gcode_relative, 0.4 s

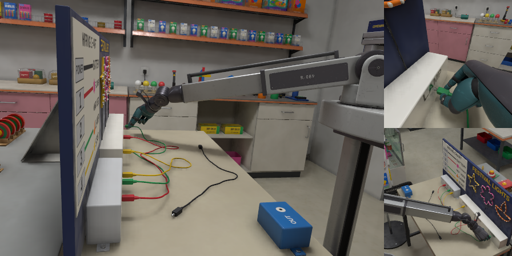R 788 -550 52, 58 -4 -82, -7 -100 0, 0, tips 16 37 121, 16 61 122, 7 33 73, -8 29 66, -17 30 59. Base. Camera 934 773 363, -31 -92 -23, -95 30 7

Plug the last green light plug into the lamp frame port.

M100 (thumb) 2.5 14.2 -8.3
M100 (index) 3.0 -14.7 -7.0
M100 (middle) 0.0 0.1 -0.1
M100 (little) -1.0 0.8 -1.0
